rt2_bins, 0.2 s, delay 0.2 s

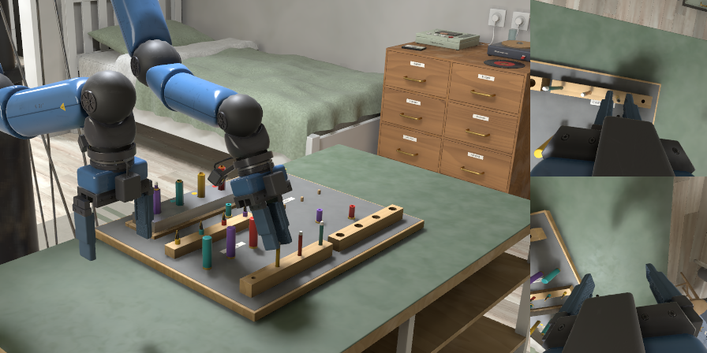R 611 -187 976, 0 0 -100, 0 -100 0, 94. L 701 82 914, 42 0 -91, 0 -100 0, 22. Base. Camera 1453 -784 1474, -63 69 -36, 73 68 3

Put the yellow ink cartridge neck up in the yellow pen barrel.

0 128 128 128 128 128 128 0 128 128 127 128 128 128 255 128 128 128
